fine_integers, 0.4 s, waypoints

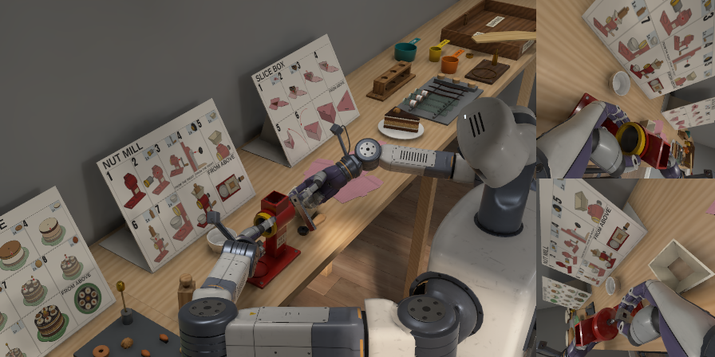R 588 -221 973, 1 100 -1, 72 -1 -69, 16, tips 12 33 123, 24 63 125, 6 65 125, -10 43 56, -22 41 51. L 588 -68 974, -1 -100 -1, -65 0 76, 54, tips 15 -12 124, 24 -80 125, 6 -81 125, -10 -43 56, -22 -42 51. Base. Camera -162 987 1956, 48 -69 -55, -82 -58 1
58776,-22080,97295,-14882,-6217,-6347,1577,1244,3322,12326,2354,6330,12468,580,6467,12452,-1040,4309,5585,-2186,4145,5126,58795,-6756,97445,15053,-5640,5456,5391,1516,-1183,12422,2399,-8039,12525,631,-8110,12535,-1031,-4308,5613,-2185,-4182,5096,0,0,0

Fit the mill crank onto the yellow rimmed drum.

58720,-21508,97359,-15163,-6108,-5943,81,1831,6227,11025,2164,4842,11967,520,4845,11664,-1062,4344,5556,-2111,4055,5206,58797,-6897,97377,15102,-5615,5435,3867,1577,-4380,11724,2233,-6436,12264,605,-6535,12149,-1045,-4337,5598,-2130,-4133,5149,-8,-17,0
